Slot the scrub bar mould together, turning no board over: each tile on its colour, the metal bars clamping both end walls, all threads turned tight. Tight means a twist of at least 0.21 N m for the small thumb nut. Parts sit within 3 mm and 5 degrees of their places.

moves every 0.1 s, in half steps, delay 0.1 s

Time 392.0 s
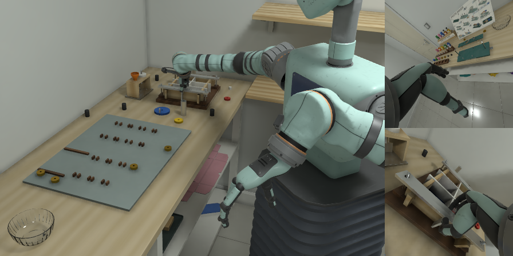C528 R494689692494600502531500595011t514523591i514555592m505538553e555633633 L528615391500600500591500542081t513510603i518411604m503410605e618591379

hold
hold
R501496498
hold
R503496500
hold
R503496500
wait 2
Rt500504499i501494498
Rt501500500i500499500
Rt500499500i500501500
Rt500498500i500502500
R503498500t499497500i500502500
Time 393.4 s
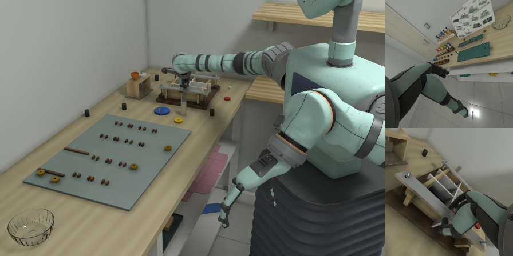C528 R494689692494600502531500595013t514521591i514556592m505538553e554633633 L528615391500600500591500542081t513510603i518411604m503410605e618591379

Rt499497500i499503500
Rt499495500i499507500m500499503
Rt500497500i499508500m500500505
Rm500500505
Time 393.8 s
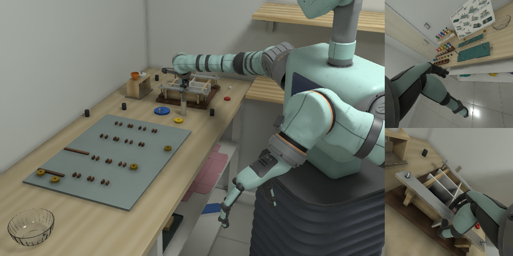C528 R494689692494600502531500595020t513517591i514561591m505537556e554633633 L528615391500600500591500542081t513510603i518411604m503410605e618591379

Ri500504500m500500505
Rm500499504
R503496500m500499503
R503494500
